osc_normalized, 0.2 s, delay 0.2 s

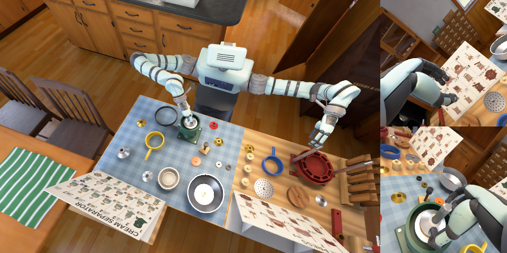R 516 -73 201, -16 26 -95, 86 51 -1, 38, tips 12 5 96, 12 74 96, 5 36 59. L 538 443 360, 33 -3 -94, -94 7 -34, 28, tips 13 -19 105, 20 -60 105, 6 -60 106. Base. Camera 962 53 970, -45 -13 -88, -33 94 3

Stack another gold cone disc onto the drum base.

[0.006, -0.058, 0.077, -0.015, -0.006, 0.000, 0.06, 0.000, 0.000, 0.000, 0.000, 0.000, 0.000, 0.000, 0.002, 0.007, 0.000, 0.003, -0.001, 0.000, 0.000, 0.000, 0.31, 0.000, 0.000, 0.000, 0.000, 0.000, 0.000, 0.000, 0.000, 0.000, 0.000, 0.000, 0.000]
